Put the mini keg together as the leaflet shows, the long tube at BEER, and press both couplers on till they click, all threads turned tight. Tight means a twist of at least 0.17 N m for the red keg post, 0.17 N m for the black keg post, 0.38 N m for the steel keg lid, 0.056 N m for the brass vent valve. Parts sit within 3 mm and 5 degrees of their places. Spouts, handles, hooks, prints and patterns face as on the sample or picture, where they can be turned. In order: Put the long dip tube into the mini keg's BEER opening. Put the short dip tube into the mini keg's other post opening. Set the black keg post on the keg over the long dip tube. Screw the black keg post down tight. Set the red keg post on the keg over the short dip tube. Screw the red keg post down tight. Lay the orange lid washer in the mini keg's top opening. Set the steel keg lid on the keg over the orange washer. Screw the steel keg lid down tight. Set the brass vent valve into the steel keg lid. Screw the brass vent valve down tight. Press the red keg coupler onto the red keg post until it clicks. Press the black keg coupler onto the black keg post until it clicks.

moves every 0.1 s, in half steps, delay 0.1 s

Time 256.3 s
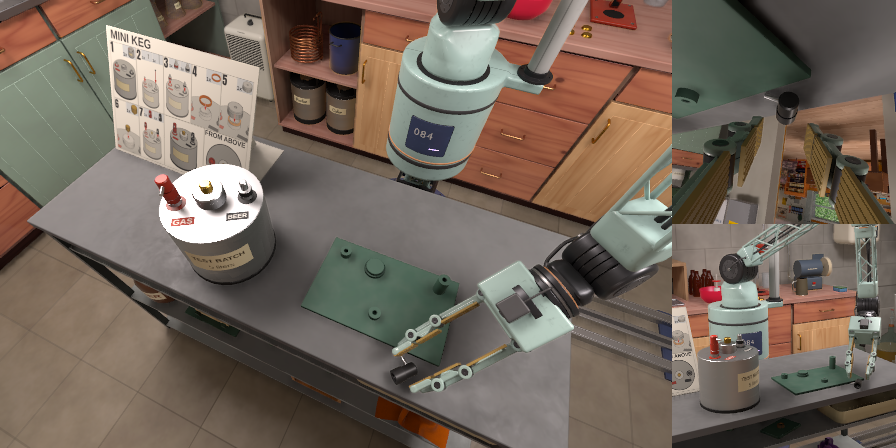C555 R539659282421553468538500407051e603497330

R487522496
R493514496
R496508499
hold
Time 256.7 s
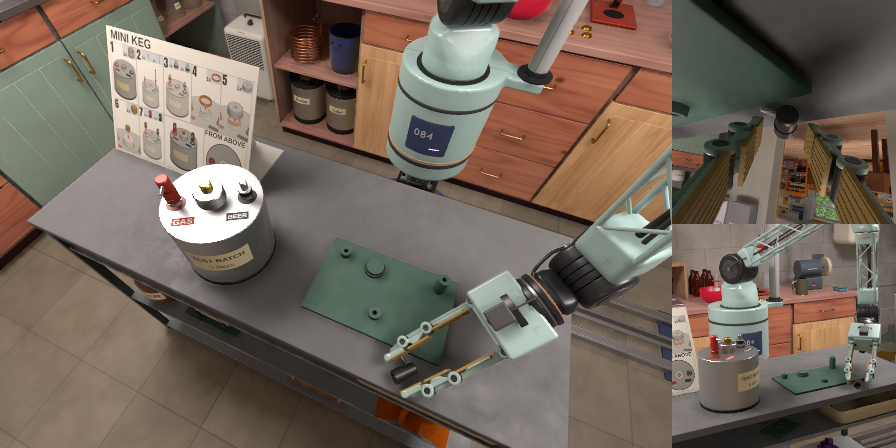C555 R536664281421553468538500407051e601503326

R500502500
hold
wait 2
R500500500500500500465
hold
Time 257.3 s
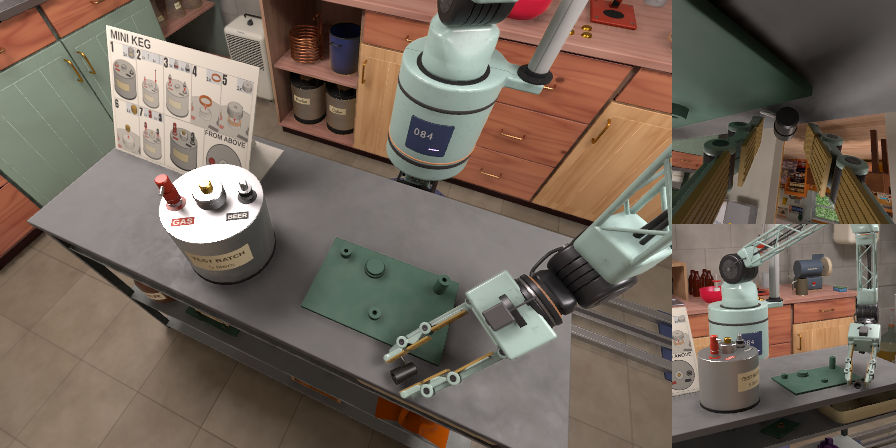C555 R536664281421553468538500407051e601503326

hold
hold
hold
hold
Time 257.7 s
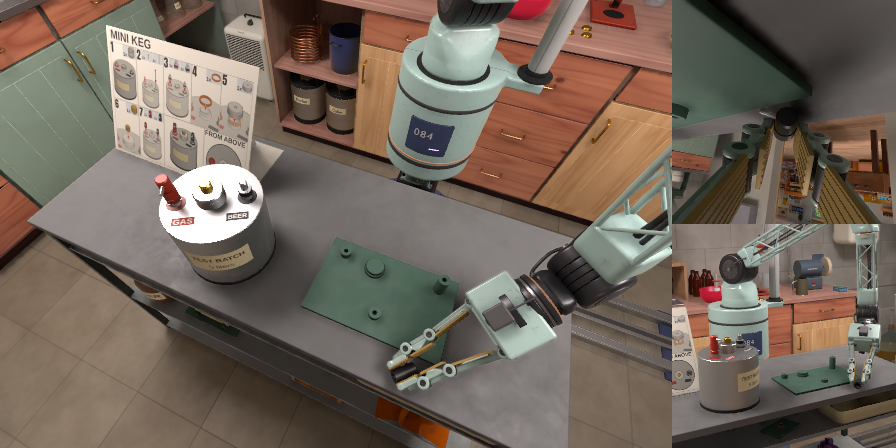C555 R536664281421553468538500407025e601503326

R500498500
R500486500
R497472503499500499500
R487458515490506493500
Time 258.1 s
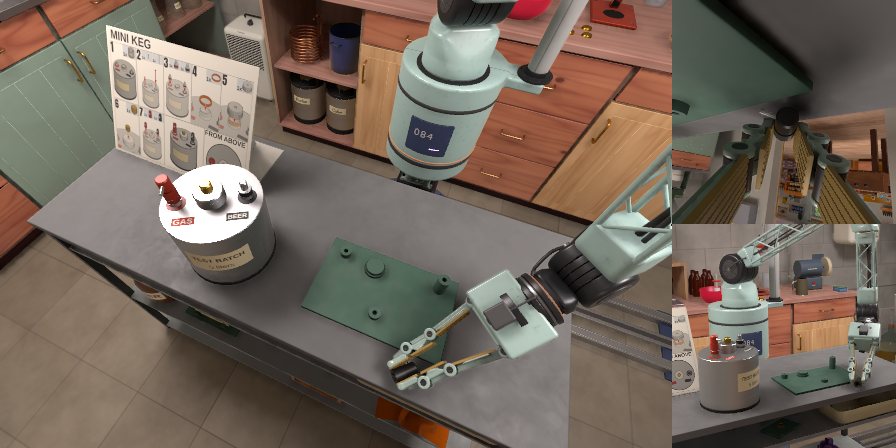C555 R536661281422553468538499407025e600500328

R473450526483514488500
R463452536479520484500
R461460538478522483500
R463466536476524484500
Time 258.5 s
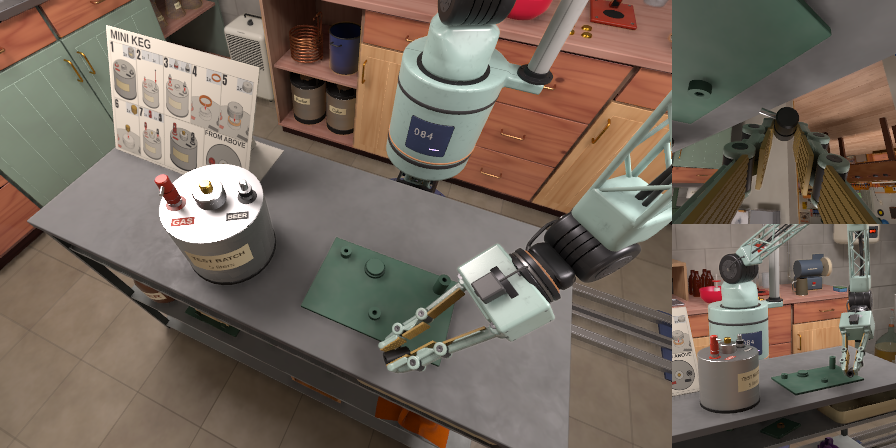C555 R530652287424556468527483405025e595490334

R465470536476524484500
R467474535478524483500
R468474533478524483500
R470476529478524483500
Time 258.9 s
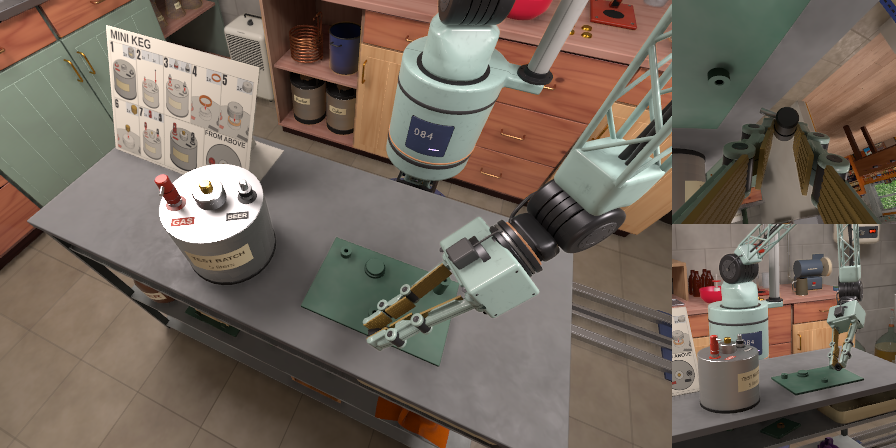C555 R522645295426561471505461408025e584477343

R470478529476524484500
R471480528478524486500
R471480528478524486500
R474480528478524486500
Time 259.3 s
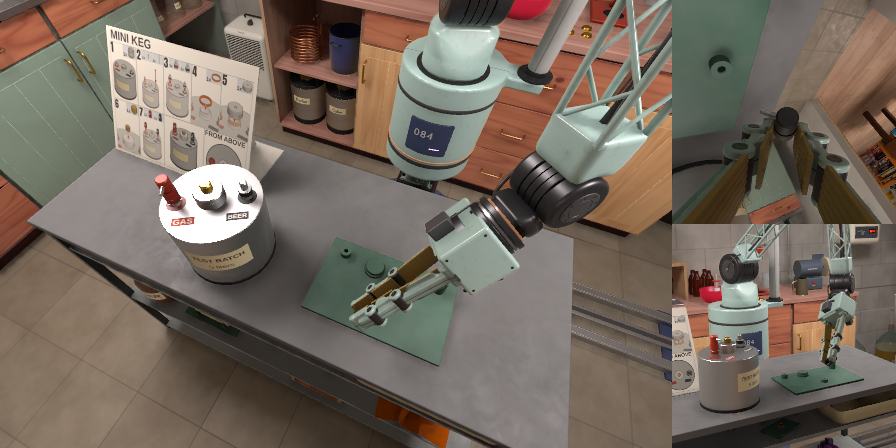C555 R516641302429565472483446417025e577470349

R473480526478524486500
R474482528479524484500
R473482526479526484500
R476482526476526484500
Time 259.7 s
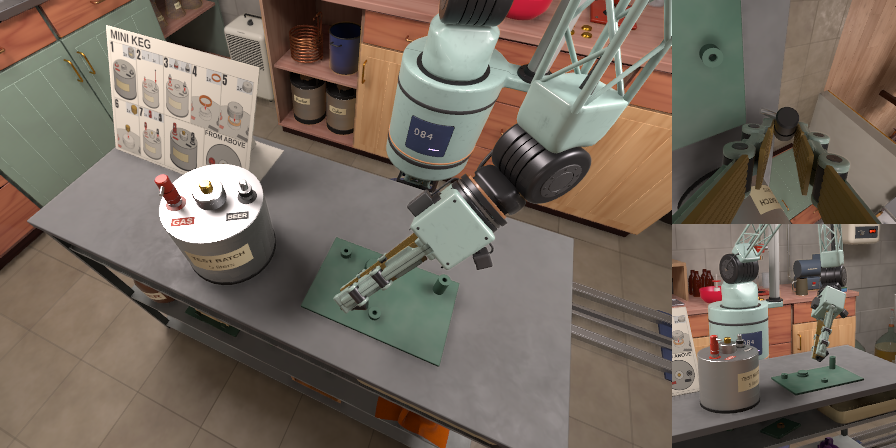C555 R511637307431568473465437431025e572465354

R476482524478526486500
R476482526478526486500
R476482526478526486500
R476482524478524486500
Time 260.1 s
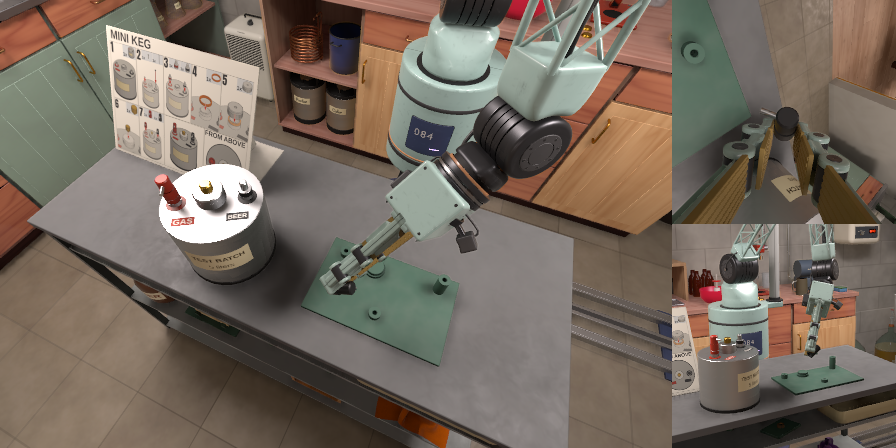C555 R505632313435571474443431454025e565458364

R476484524479526487500
R476484524480526486500
R477482525479526487500
R476482526478526486500
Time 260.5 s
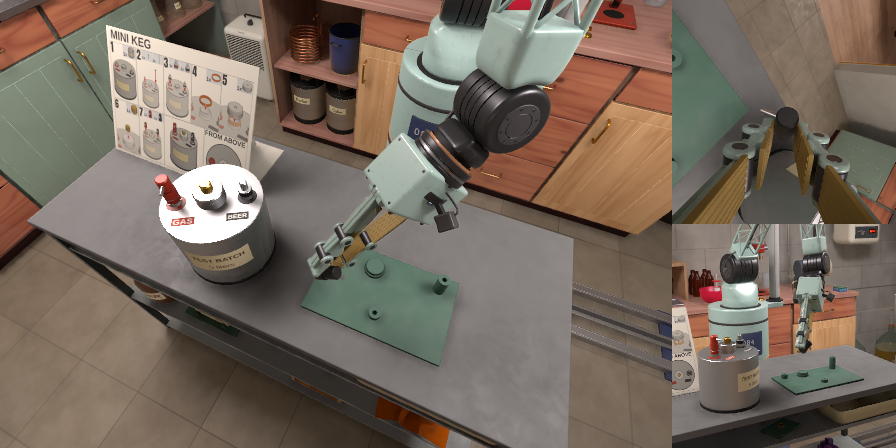C555 R499629319438574475429433478025e560453371

R476482524479528487500
R476484524479528487500
R476482524479528487500
R476482526479526487500
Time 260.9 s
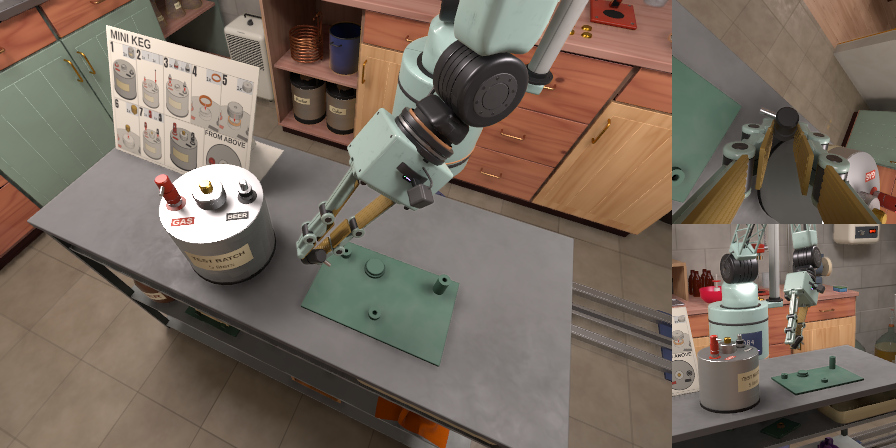C555 R495625323440576475421438502025e556449377

R476482526479526487500
R476482526480528488500
R474482525480528488500
R474482525480528488500
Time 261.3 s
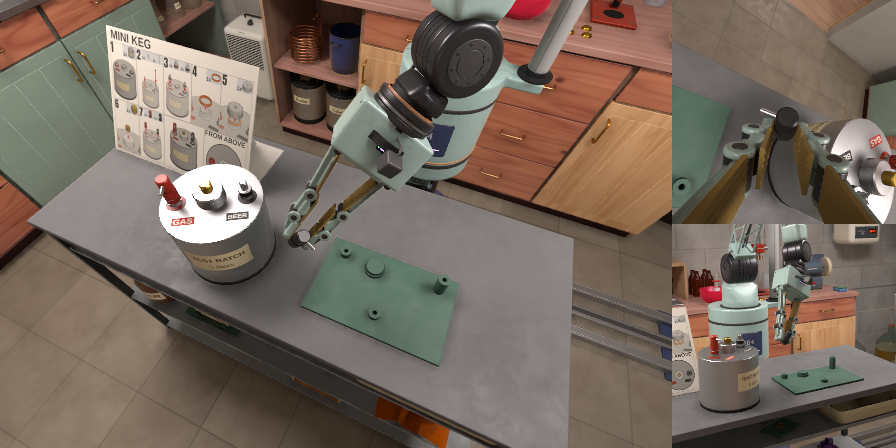C555 R489621329442578474419449528025e552445385

R473480526480530488500
R473482526480530488500
R474482528480528488500
R473480529480528488500
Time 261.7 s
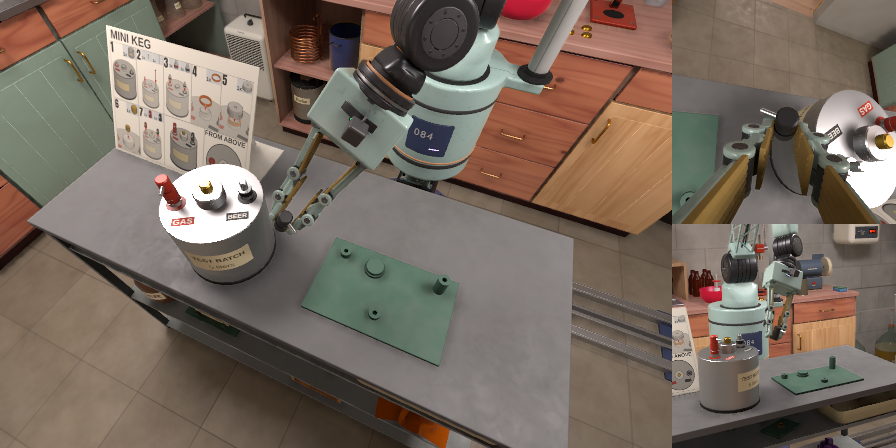C555 R483617335445579475424465555025e549440396

R471480531480530488500
R468480531482530490500
R468482533480530491500
R467480535480530491500
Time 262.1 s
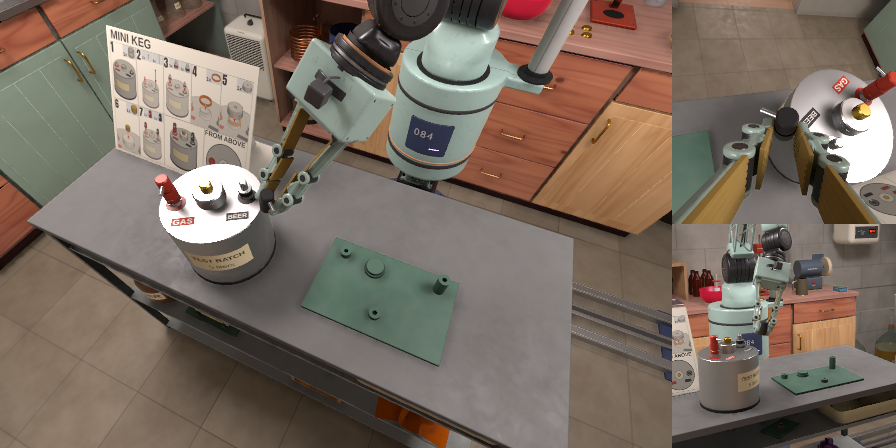C555 R476613342446580475437481575025e546436404

R464480538482530490500
R464484538483528491500
R464488535486526494500
R468496531490522496500
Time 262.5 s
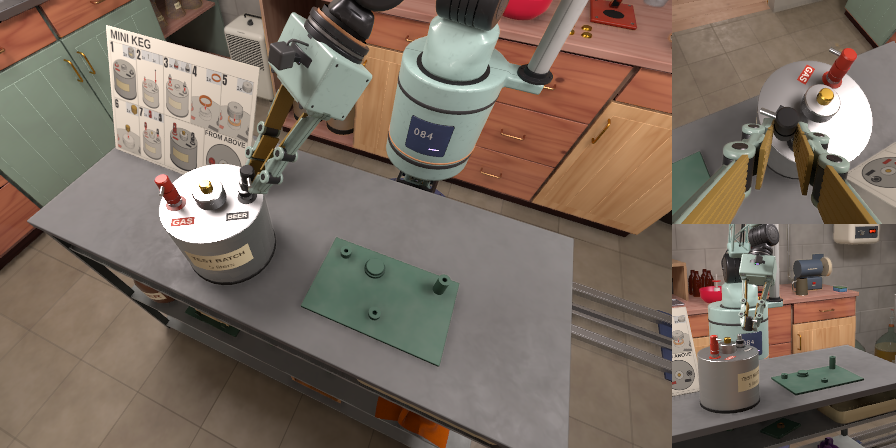C555 R469609349447581475451495587025e544434411

R474504525494518494500
R486514514499512496500
R496516507
R500510500
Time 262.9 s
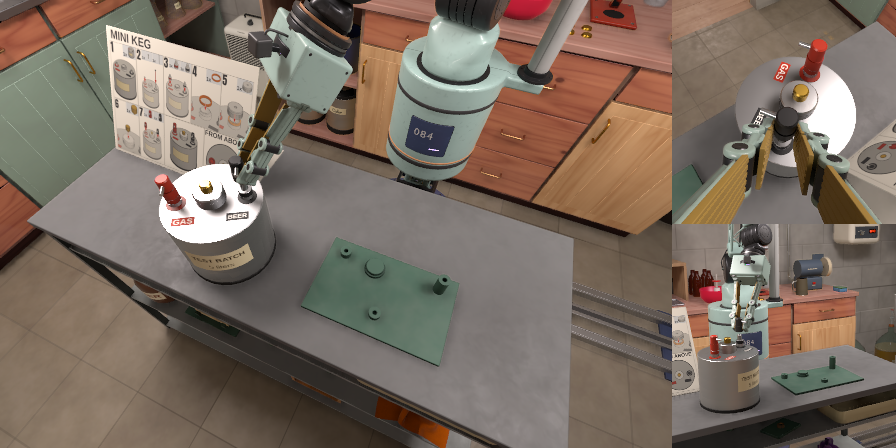C555 R465611354447582478461500592025e540435412

hold
hold
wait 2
R500502500
R500504500
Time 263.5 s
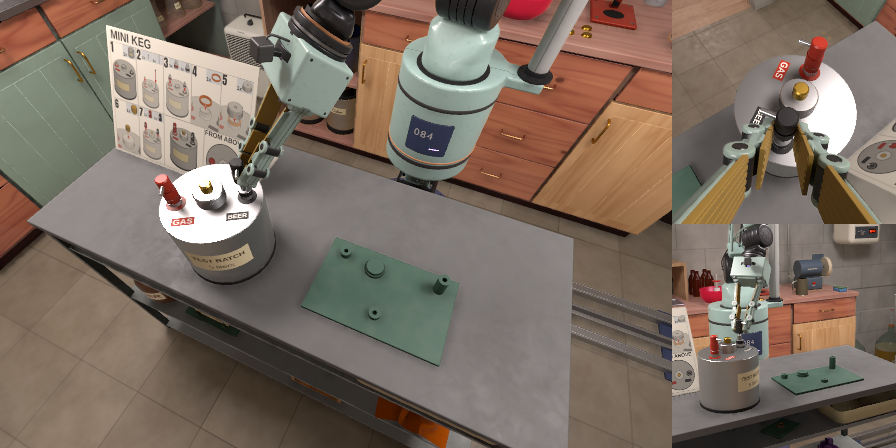C555 R465611354447582478461500592025e540435412

R500508500
R500510500499500499500
R500512500
R500512500
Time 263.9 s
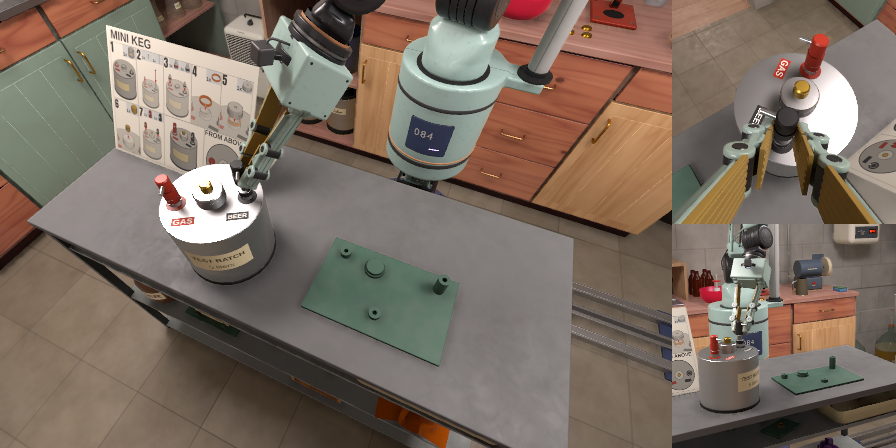C555 R465613354447582478461500592025e539436411

R501512499
R500512500
R500510500
R500512500501500499500
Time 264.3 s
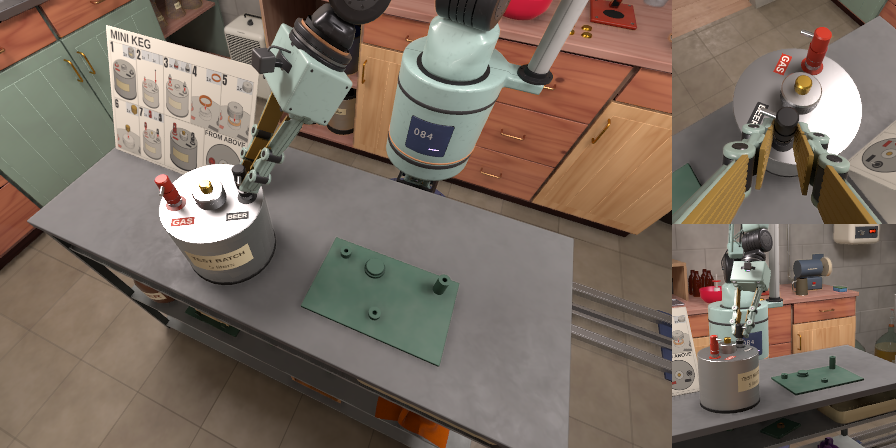C555 R465616354447582477461500592025e537437408

R499512499
R500508500
hold
hold
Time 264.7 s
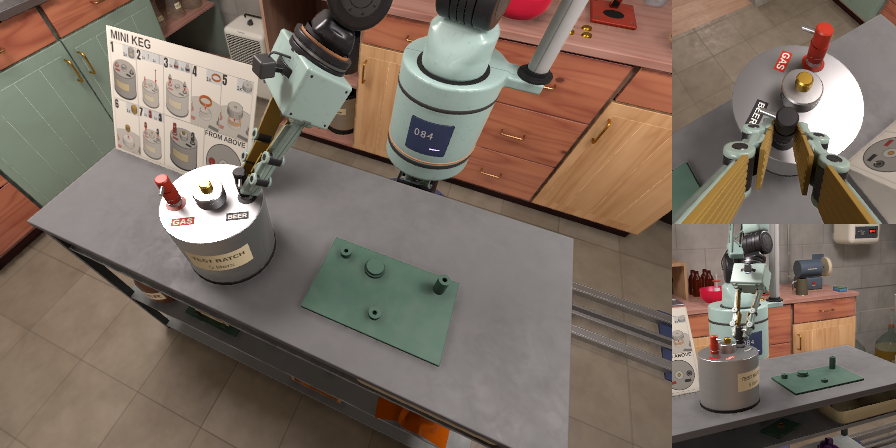C555 R465617354447582477461500592025e536438407

R500508500
R500512500
R500516500
R500518500
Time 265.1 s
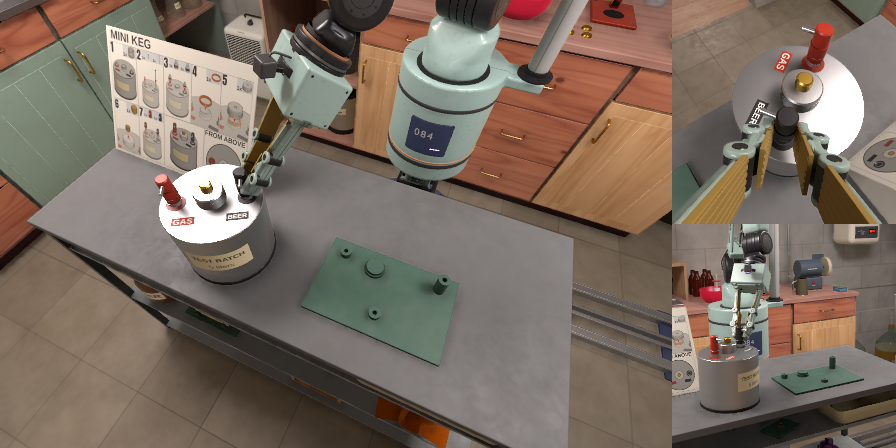C555 R465617354447581477461500592025e536438407

R500522500
R499522499
R499524499
R499526499
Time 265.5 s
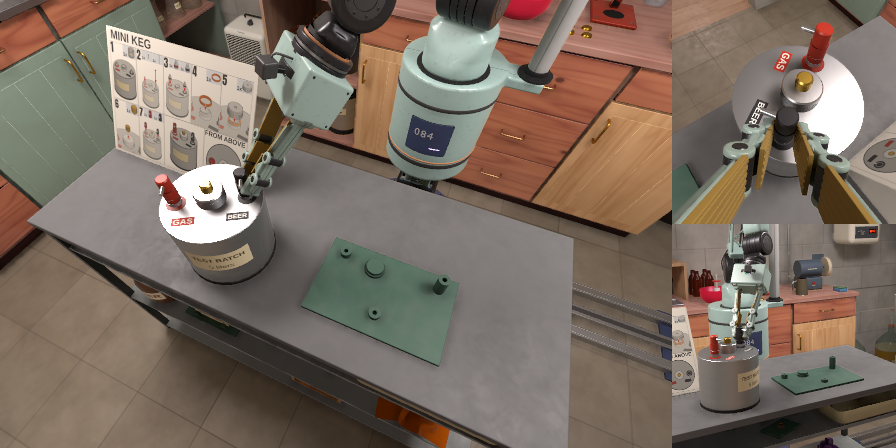C555 R465617354446581477461500592025e536438406

hold
hold
R499516499
R499508499
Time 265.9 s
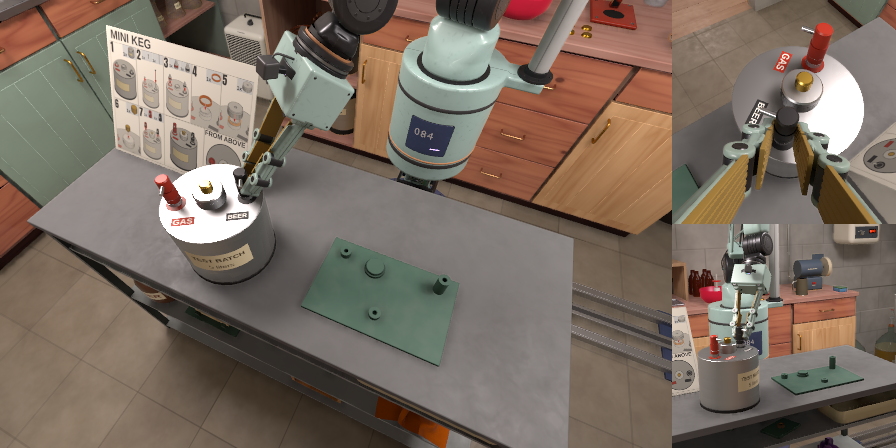C555 R465617354446581477461500592025e536438406

R499504499
R499500499
R499498499
R500496500
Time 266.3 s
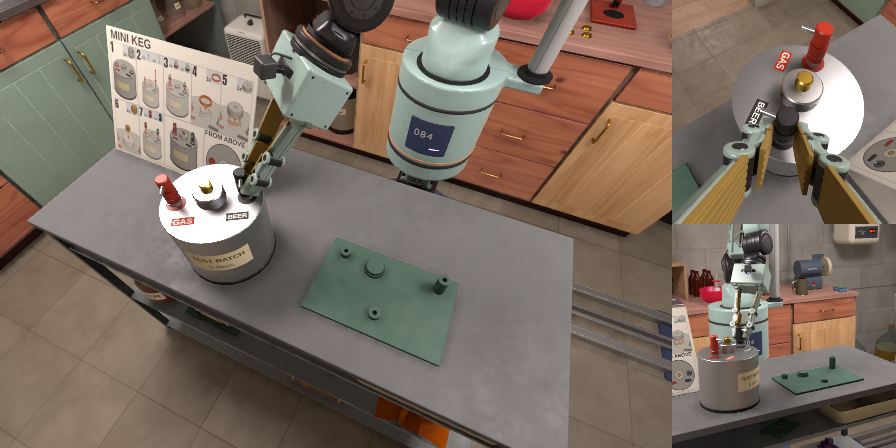C555 R465617354447582478461500592025e536438407

hold
hold
R500498500
R500500500500500500514
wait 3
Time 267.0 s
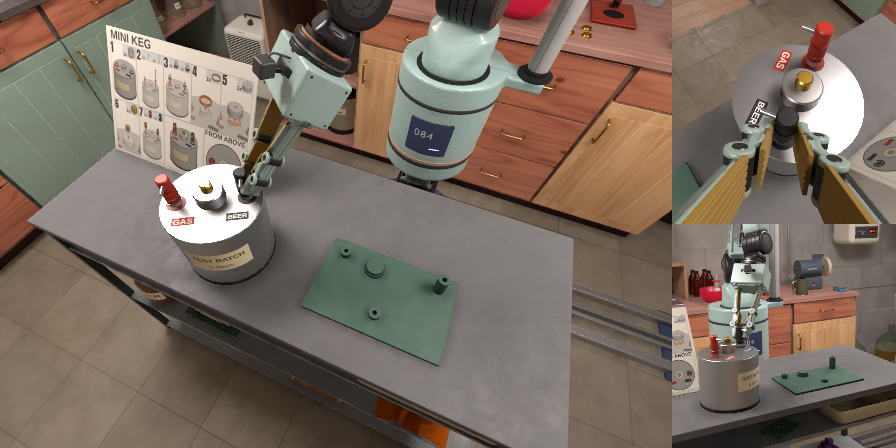C555 R465617354447582478461500592032e536438407

R500502500
hold
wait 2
R504492501
R510482504
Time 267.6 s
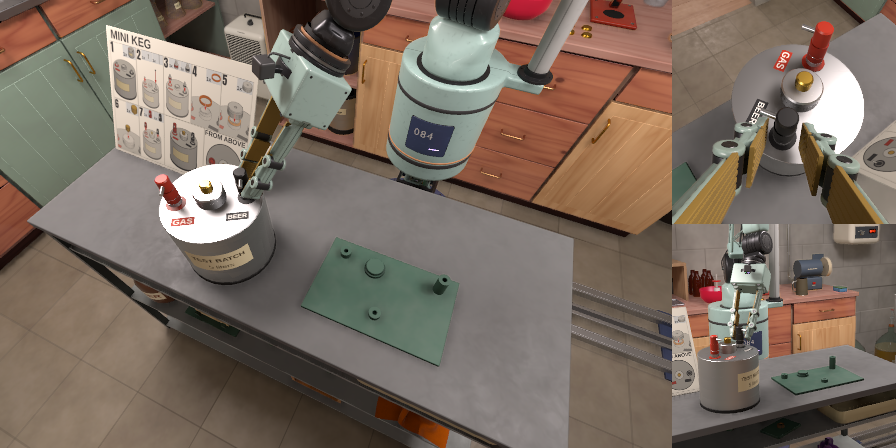C555 R465617354448582478461500592039e537438408

R521464510
R528448512
R535438516
R538436516
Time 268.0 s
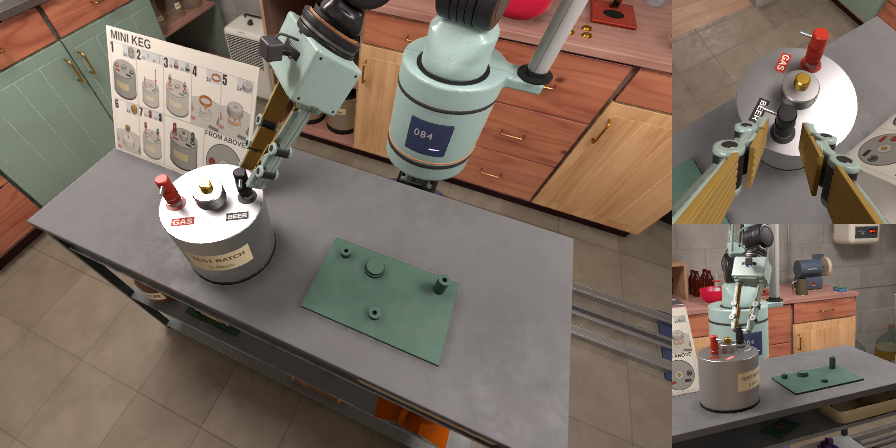C555 R469610355447582478461500592039e543433414

R538436516
R538434516
R534440515
R532446513
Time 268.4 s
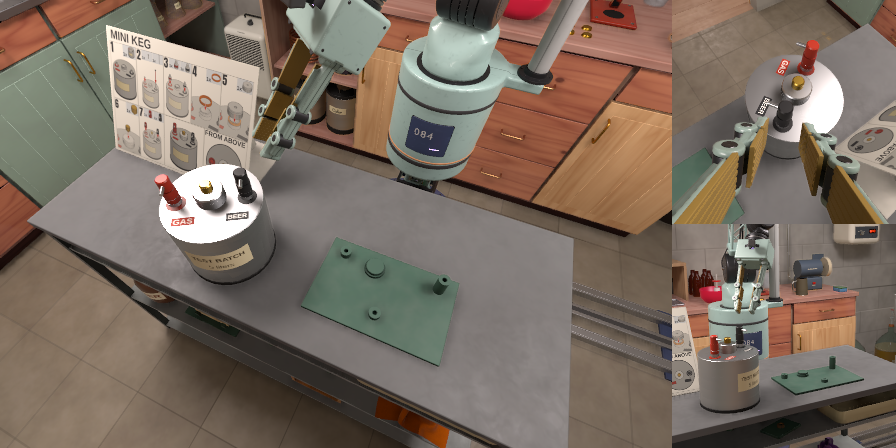C555 R478594359447582477461500592039e560424433

R525456512
R520466509
R513478504
R507488504
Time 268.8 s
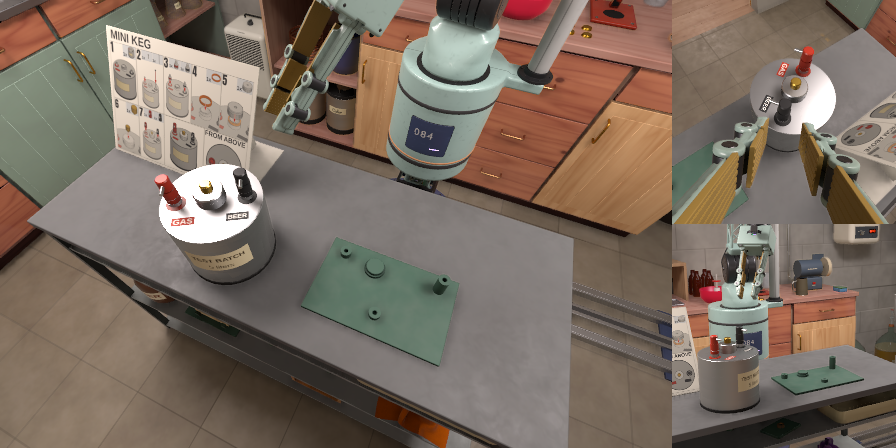C555 R483584362447582477461500592039e567422442

R503494503
hold
hold
hold
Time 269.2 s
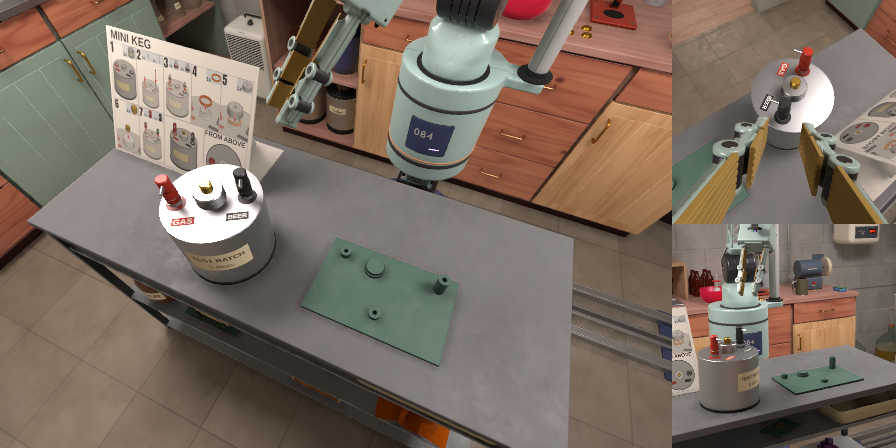C555 R484583362448582478461500592039e568421443

hold
hold
hold
hold
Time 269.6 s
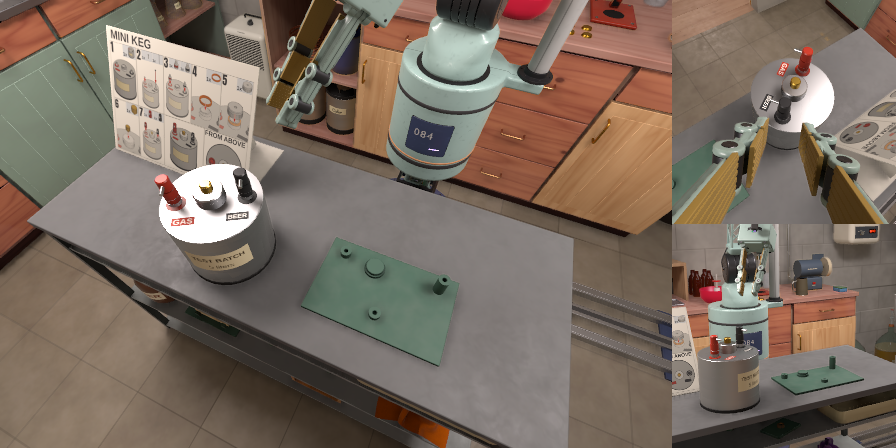C555 R484583362448582478461500592039e568421443

hold
hold
hold
hold
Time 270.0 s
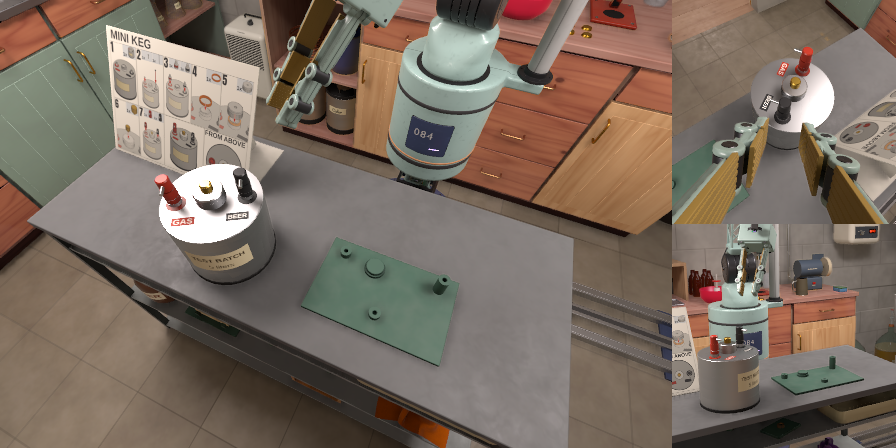C555 R484583362448582478461500592039e568421443

done
